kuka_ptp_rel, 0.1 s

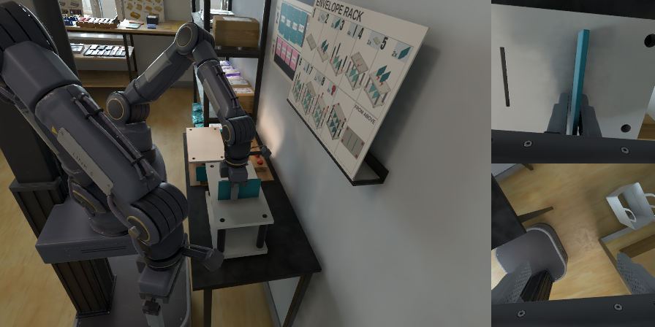R joints 39 -10 -11 121 -18 54 -22, 207 -451 241, 0 0 -100, -33 -94 0, 110. L joints -33 54 20 87 -34 62 70, 387 -128 189, 0 0 -100, 2 -100 0, 12. Torso joints 517. Base. Camera 250 -751 772, 21 78 -59, 98 -19 9

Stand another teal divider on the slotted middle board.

R: PTP_REL {A1 0.01, A2 -0.07, A3 0.00, A4 0.05, A5 -0.01, A6 0.00, A7 -0.01}
L: PTP_REL {A1 -0.06, A2 -0.04, A3 0.03, A4 -0.13, A5 0.06, A6 0.15, A7 -0.02}
L: GRIP(14.3)
